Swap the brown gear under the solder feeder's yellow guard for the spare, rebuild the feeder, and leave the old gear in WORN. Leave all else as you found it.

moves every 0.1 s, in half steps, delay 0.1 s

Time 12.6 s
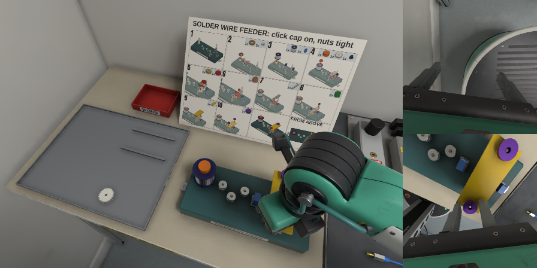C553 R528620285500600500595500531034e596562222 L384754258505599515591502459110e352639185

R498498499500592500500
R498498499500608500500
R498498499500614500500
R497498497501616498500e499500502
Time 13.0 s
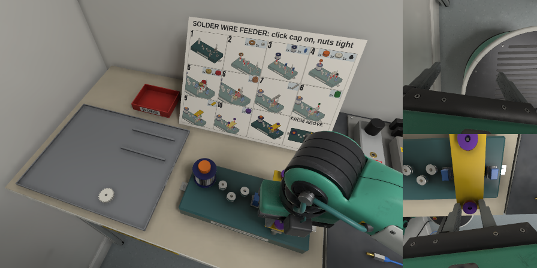C553 R528620285500600499592500462034e596563222 L384754258505599515591502459110e352639185

R498498499501616498500
R498498499500616500500
R498498499500618500500
R499498497500616500500e501500498
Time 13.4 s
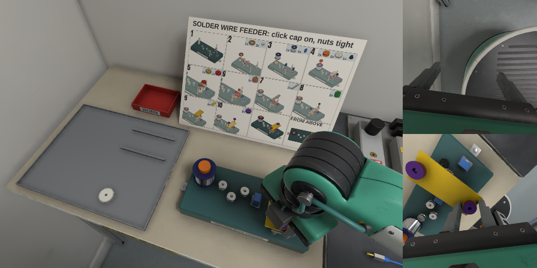C553 R528620285500600499530499405034e595564222 L384754258505599515591502459110e353639185

R497498497500616500500
R496498498501614498500
R498498499501616498500
R498498499502616501500
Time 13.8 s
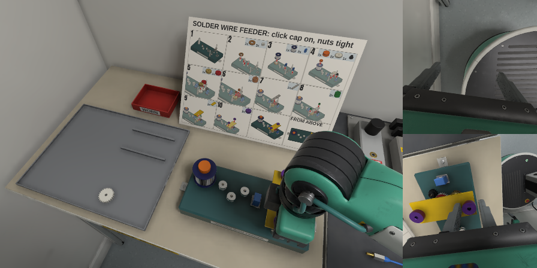C553 R528620285500600499447500415034e595565222 L384754258505599515591502459110e352639185

R498498499502616501500e502496496
R497498497500616500500
R498498499500616500500
R498498499500614500500
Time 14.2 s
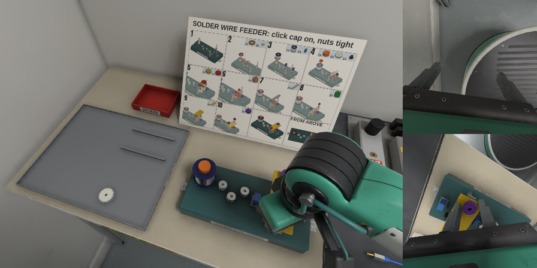C553 R528620285500600500403500476034e596564221 L384754258505599515591502459110e352639185

R499498497500614500500
R496498498500616500500
R496498498498616499500e500498504
R498498499498616499500
